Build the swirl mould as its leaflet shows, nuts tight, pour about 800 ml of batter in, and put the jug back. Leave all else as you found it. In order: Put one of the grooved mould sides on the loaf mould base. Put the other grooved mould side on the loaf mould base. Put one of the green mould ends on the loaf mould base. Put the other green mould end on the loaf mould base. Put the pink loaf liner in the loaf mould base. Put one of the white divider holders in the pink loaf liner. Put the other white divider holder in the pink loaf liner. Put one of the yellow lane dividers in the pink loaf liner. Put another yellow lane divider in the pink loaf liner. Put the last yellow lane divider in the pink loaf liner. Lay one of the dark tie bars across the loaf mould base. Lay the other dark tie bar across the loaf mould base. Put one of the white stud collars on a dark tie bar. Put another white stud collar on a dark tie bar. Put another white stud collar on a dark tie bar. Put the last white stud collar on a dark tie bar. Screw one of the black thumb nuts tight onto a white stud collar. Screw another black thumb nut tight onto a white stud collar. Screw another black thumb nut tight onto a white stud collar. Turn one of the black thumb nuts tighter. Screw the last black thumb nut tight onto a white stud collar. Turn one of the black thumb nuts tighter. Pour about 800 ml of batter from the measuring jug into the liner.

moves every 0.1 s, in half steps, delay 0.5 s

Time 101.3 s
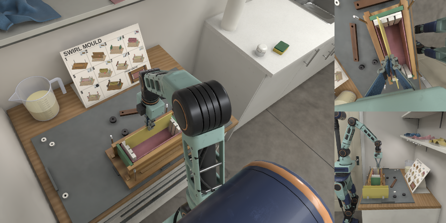C555 R500720383500600501559501420002e524595317

R500510500
hold
hold
R500504500500500500510
R500504500500500500507
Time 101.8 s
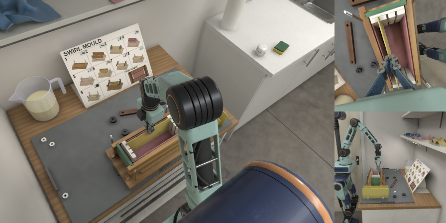C555 R500727383500600501559501420002e522597322

hold
hold
hold
hold
R500480500
R500458500
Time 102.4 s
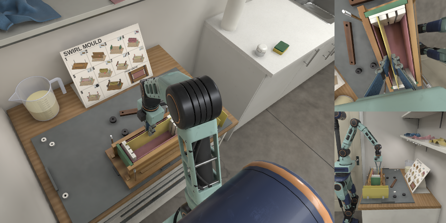C555 R501728383500600501559501419013e521598322

R506436505500496500500
R518426513500490500513
R546440532500474500500
R570466550500458500500
R586492562497448500500
R591504565499444502500
